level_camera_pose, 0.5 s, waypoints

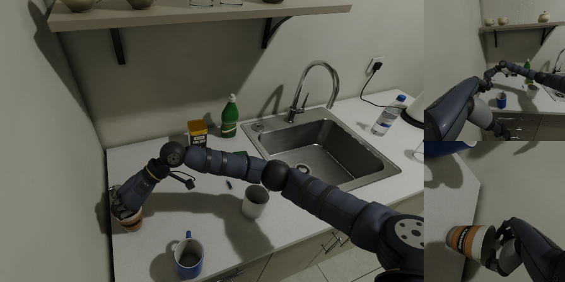R -235 612 374, -66 72 20, -29 0 -96, 13, tips 18 27 106, 18 66 108, 7 44 74, -10 42 63, -21 41 57. L 50 393 -14, 31 77 56, 65 25 -71, 96, tips 15 12 123, 21 -106 124, 4 -106 125, -13 -107 122, -28 -104 102. Camera 731, 3 68 73, 100 -4 0
R441653344434572520471500404013t500500500i500500500m500500500r500500500l500500500 L513598247531577556565525429096t500500500i500500500m500500500r500500500l500500500

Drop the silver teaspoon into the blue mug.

R440647356458586528431490428013r500498503l501499502 L512598247
